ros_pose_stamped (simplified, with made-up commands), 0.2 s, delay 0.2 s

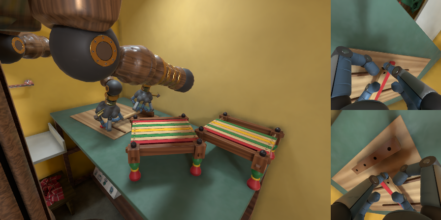R 746 186 61, 3 30 -95, -99 -9 -6, 18, tips 0 -3 180, 34 0 132, 0 34 132, -34 0 132. L 445 217 60, 5 44 -89, -87 46 18, 17, tips 0 2 180, 34 0 132, 0 -34 132, -34 0 132. Base. Camera -127 -552 517, 80 47 -37, 52 -85 3
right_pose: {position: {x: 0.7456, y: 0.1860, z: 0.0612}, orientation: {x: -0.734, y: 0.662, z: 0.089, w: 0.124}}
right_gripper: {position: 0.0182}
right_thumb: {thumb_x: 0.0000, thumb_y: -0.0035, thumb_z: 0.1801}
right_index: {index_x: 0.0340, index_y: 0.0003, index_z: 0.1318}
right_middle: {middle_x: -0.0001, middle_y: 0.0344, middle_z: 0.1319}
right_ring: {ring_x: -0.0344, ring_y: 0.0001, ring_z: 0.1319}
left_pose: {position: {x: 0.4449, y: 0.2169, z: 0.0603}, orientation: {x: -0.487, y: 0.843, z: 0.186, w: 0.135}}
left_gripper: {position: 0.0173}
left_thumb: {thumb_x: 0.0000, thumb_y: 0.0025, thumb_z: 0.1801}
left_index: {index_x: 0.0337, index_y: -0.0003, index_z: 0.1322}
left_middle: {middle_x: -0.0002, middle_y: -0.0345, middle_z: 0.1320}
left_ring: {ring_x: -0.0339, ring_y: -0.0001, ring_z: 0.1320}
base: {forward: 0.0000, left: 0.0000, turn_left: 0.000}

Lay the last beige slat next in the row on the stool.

right_pose: {position: {x: 0.7516, y: 0.0926, z: 0.1189}, orientation: {x: -0.679, y: 0.718, z: 0.085, w: 0.130}}
right_gripper: {position: 0.0026}
right_thumb: {thumb_x: 0.0000, thumb_y: 0.0054, thumb_z: 0.1757}
right_index: {index_x: 0.0341, index_y: 0.0003, index_z: 0.1318}
right_middle: {middle_x: -0.0001, middle_y: 0.0342, middle_z: 0.1318}
right_ring: {ring_x: -0.0345, ring_y: 0.0001, ring_z: 0.1318}
left_pose: {position: {x: 0.4621, y: 0.1702, z: 0.1189}, orientation: {x: -0.420, y: 0.878, z: 0.176, w: 0.152}}
left_gripper: {position: 0.0013}
left_thumb: {thumb_x: 0.0000, thumb_y: -0.0051, thumb_z: 0.1761}
left_index: {index_x: 0.0340, index_y: -0.0004, index_z: 0.1327}
left_middle: {middle_x: -0.0001, middle_y: -0.0347, middle_z: 0.1318}
left_ring: {ring_x: -0.0340, ring_y: -0.0002, ring_z: 0.1319}
base: {forward: 0.0000, left: -0.0001, turn_left: 0.000}
